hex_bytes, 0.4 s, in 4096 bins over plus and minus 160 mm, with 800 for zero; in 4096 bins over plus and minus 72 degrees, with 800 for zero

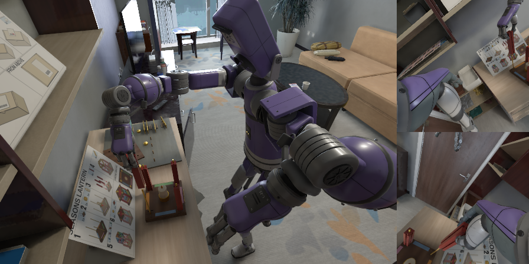R -246 530 496, 1 100 0, 13 0 -99, 18, tips 15 29 124, 24 61 126, 6 62 125, -10 43 55. L 67 431 210, 0 100 0, 97 0 23, 96, tips 15 12 123, 21 -106 124, 4 -106 125, -13 -107 122. Base. Camera 893, -3 63 77, 100 4 0

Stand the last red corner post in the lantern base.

7FB81989B8008007F4F7B800800800800800800800800800800800800800800800800800800000800800800800800800800800800800800800800800800
